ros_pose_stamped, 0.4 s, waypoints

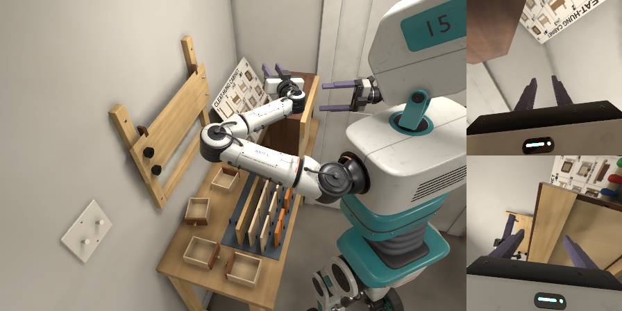R 506 -55 312, 44 90 -1, 8 -5 -100, 104. L 584 140 470, 99 -16 -6, 17 97 20, 40. Base. Camera -339 582 1040, 69 -18 -70, -36 -93 -11
right_pose: {position: {x: 0.5055, y: -0.0552, z: 0.3123}, orientation: {x: -0.699, y: 0.126, z: -0.192, w: 0.677}}
right_gripper: {position: 0.1044}
left_pose: {position: {x: 0.5840, y: 0.1396, z: 0.4697}, orientation: {x: 0.131, y: 0.716, z: 0.013, w: 0.686}}
left_gripper: {position: 0.0400}
base: {forward: 0.0000, left: 0.0000, turn_left: 0.000}

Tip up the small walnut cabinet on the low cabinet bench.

right_pose: {position: {x: 0.4925, y: -0.0464, z: 0.3071}, orientation: {x: -0.700, y: 0.102, z: -0.101, w: 0.700}}
left_pose: {position: {x: 0.5811, y: 0.1285, z: 0.4686}, orientation: {x: 0.013, y: 0.732, z: -0.166, w: 0.661}}
base: {forward: -0.0004, left: 0.0000, turn_left: 0.000}
